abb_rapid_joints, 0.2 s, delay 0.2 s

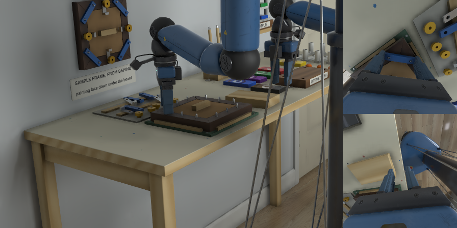R joints -26 -28 135 0 -107 -74, 239 -140 85, 0 0 -100, -99 -17 0, 32. L joints -4 -6 111 -1 -105 -121, 396 194 52, 1 1 -100, 82 -58 0, 78. Torso joints 727. Base. Camera -863 1221 500, 74 -61 -28, -65 -76 -6
T_ROB_R: MoveAbsJ [-25.6,-28.1,134.7,-0.1,-106.6,-74.2], vmax, fine, tool0;
T_ROB_R: g_MoveTo 32.0;
T_ROB_L: MoveAbsJ [-4.3,-5.8,111.2,-0.6,-105.1,-121.2], vmax, fine, tool0;
T_ROB_L: g_MoveTo 77.6;
Set_torso [726.6];
Set_base [0.0,0.0,0.0];

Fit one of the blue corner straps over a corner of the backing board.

T_ROB_R: MoveAbsJ [-25.6,-28.0,134.8,-0.1,-106.8,-74.2], vmax, fine, tool0;
T_ROB_L: MoveAbsJ [-4.2,-6.0,110.4,-0.4,-104.0,-121.2], vmax, fine, tool0;
T_ROB_L: g_MoveTo 67.8;
